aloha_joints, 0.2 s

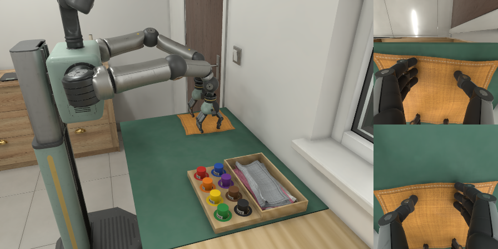R joints 95 -10 -122 48 -68 26 -25, 625 33 19, -1 0 -100, -100 5 1, 76, tips 0 -47 145, 23 46 147, 0 46 147, -23 45 147. L joints 100 24 -123 72 -65 18 -45, 635 224 19, 0 0 -100, 100 -6 0, 75, tips 0 48 145, 23 -46 147, 0 -45 147, -23 -46 146. Torso joints 677. Base. Camera 176 -1209 721, 23 86 -46, 96 -27 -2
[1.751, 0.423, -2.153, 1.251, -1.132, 0.310, -0.785, 0.60, 0.000, 0.048, 0.145, 0.023, -0.046, 0.147, 0.000, -0.045, 0.147, -0.023, -0.046, 0.146, 1.666, -0.181, -2.126, 0.840, -1.193, 0.451, -0.438, 0.60, 0.000, -0.047, 0.145, 0.023, 0.046, 0.147, 0.000, 0.046, 0.147, -0.023, 0.045, 0.147, 0.677, 0.000, 0.000, 0.000]

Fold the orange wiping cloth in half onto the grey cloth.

[1.745, 0.419, -2.153, 1.244, -1.128, 0.309, -0.786, 0.60, 0.000, 0.048, 0.145, 0.023, -0.045, 0.147, 0.000, -0.046, 0.147, -0.023, -0.046, 0.146, 1.658, -0.189, -2.132, 0.825, -1.188, 0.455, -0.443, 0.61, 0.000, -0.048, 0.145, 0.023, 0.046, 0.147, 0.000, 0.046, 0.147, -0.023, 0.046, 0.147, 0.677, 0.000, 0.000, 0.000]
